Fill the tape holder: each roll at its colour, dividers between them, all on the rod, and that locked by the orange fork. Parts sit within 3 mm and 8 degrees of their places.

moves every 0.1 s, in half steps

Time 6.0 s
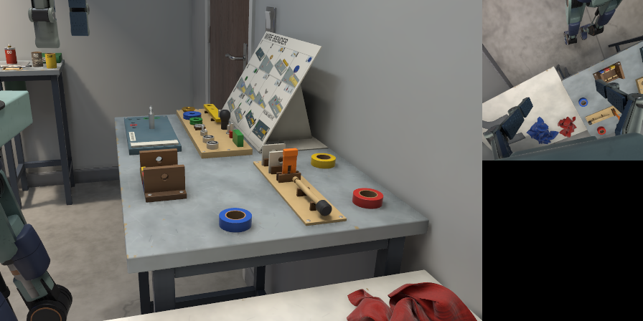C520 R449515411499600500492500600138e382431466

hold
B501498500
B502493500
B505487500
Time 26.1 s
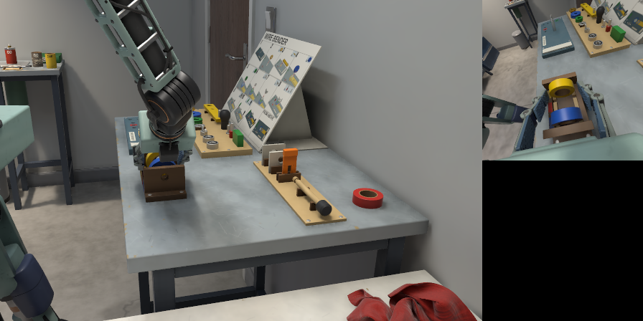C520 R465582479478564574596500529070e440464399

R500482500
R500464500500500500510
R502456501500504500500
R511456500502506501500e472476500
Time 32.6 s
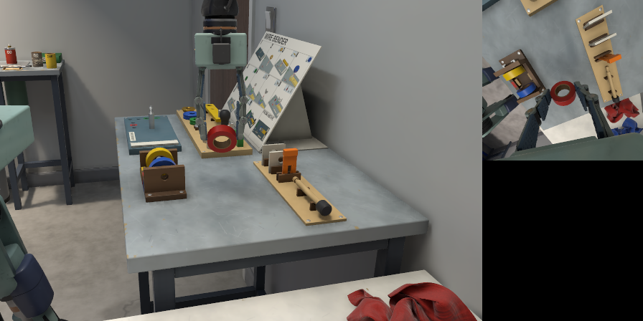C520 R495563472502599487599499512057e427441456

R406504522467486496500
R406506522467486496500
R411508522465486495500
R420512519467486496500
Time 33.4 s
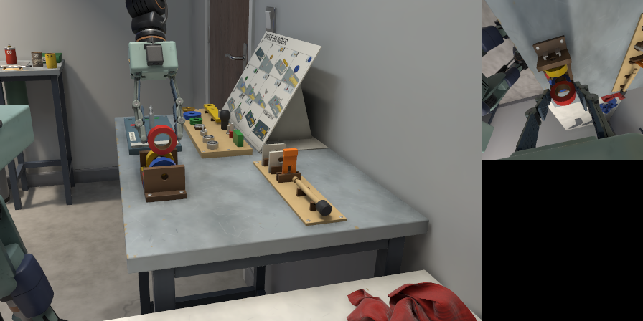C520 R466566478515586452596499530057e416439470

hold
hold
R499520502
R501540503
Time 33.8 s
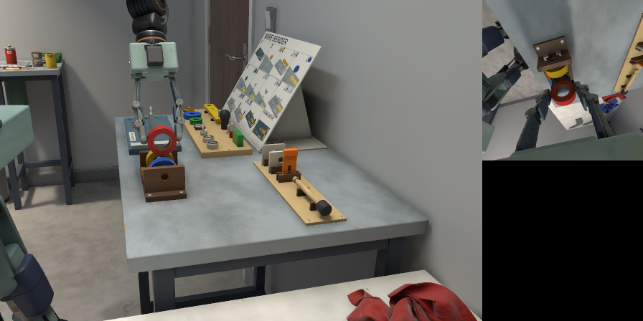C520 R466568478515586452596500529057e417440471

R500556504
R500560504503498499500
R501546503
R500526500502500501500
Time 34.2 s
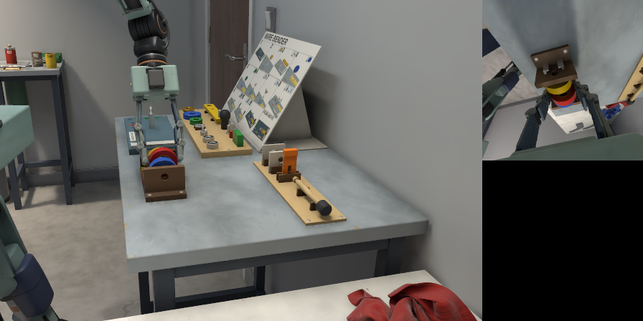C520 R466579479515586452595500530057e422445477

R499512502
R501504503501500498512
R501502503501500498500
hold
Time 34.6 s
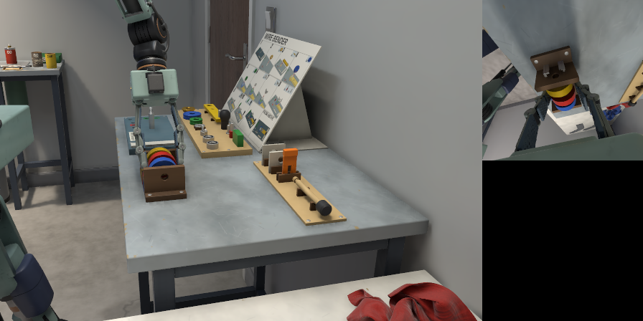C520 R466581479515587452596499530060e423446478

hold
hold
hold
hold
R500484500
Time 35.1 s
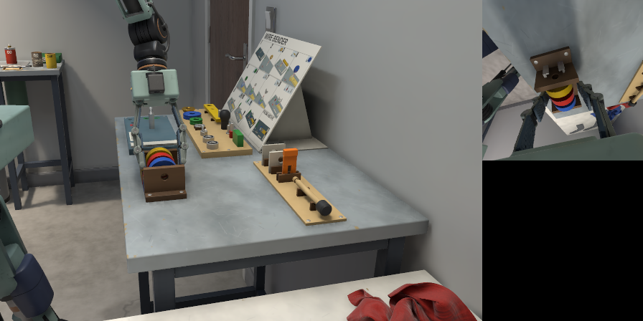C520 R466581479515587452596499529069e423446478

R500466500502500501505
R500454500506500502500
R506452500509500504500
R532460506517500506500
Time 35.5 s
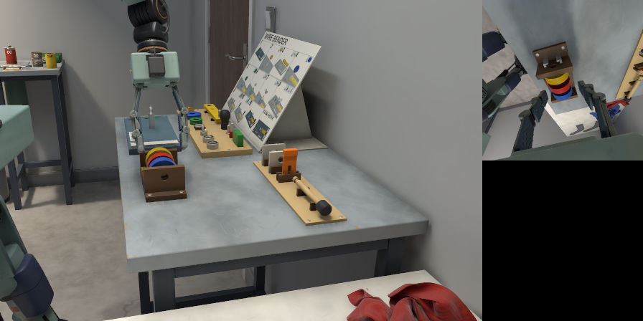C520 R466572479514589456596500530074e418441472

R562474513523500507500
R585486517527502508500
R597494520529502509500
R603498522529500509500
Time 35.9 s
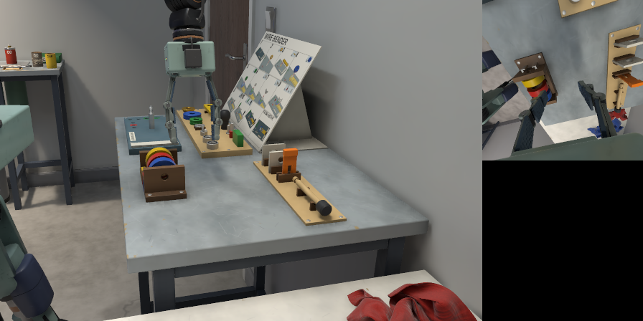C520 R483568483508596473596500528074e424441464

R601502521528500506500
R601502521528500506500e567538463
R601500521529500507500
R602500519529500507500
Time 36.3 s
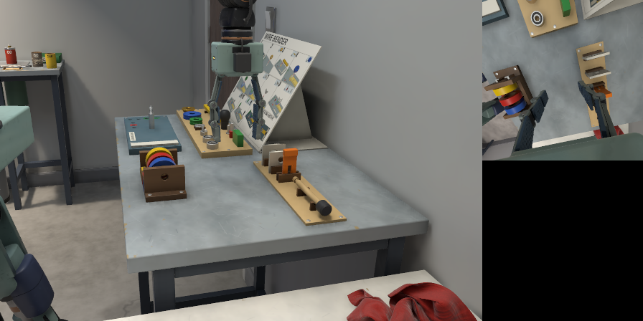C520 R507568488500600496596501528074e439450458

R595502519528500506500
R583508519526500505500
R569514515524500505500
R557524513524500505500
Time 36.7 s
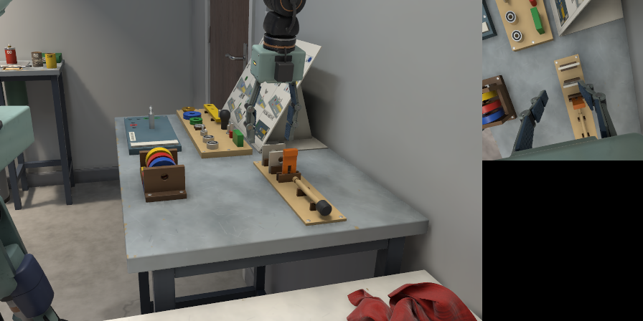C520 R524570492495599515596501528074e453462452

R545534511524502505500
R529540507520502503500
R516538504514500503500
R505522504508500501500
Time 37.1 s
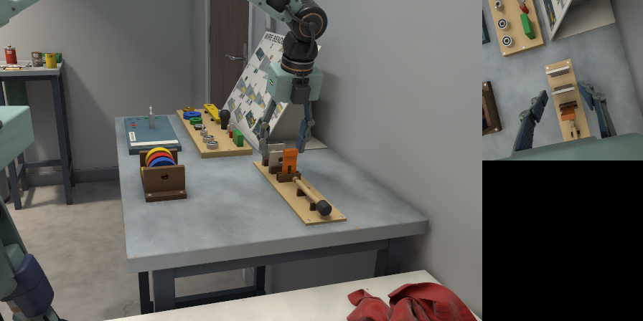C520 R530578494491596527596501528074e461473447

hold
hold
hold
R498502499500500500489
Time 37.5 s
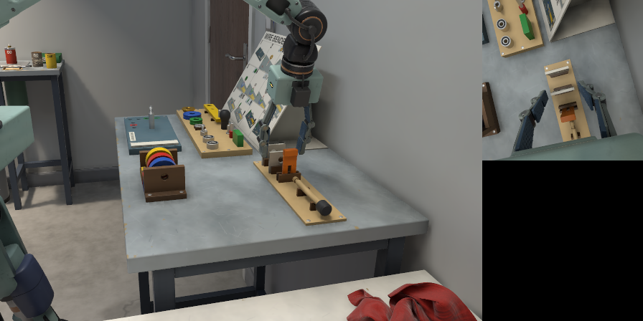C520 R530578494491596528596501528074e461473447

R496502500
R497500501500500500473
hold
R500500500
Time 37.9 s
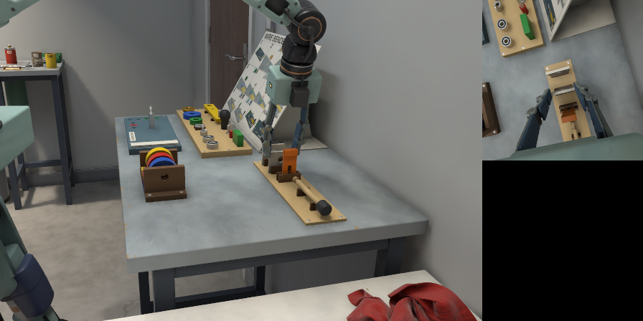C520 R529579494491596528596501528055e461473446

hold
R500492500
R500476500
R500464500
R498462499
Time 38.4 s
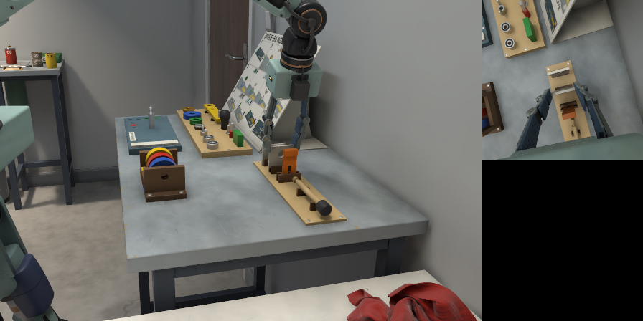C520 R529574494491596528596501528055e460471446

R485468494
R460474487
R434478477e458442471
R418478469
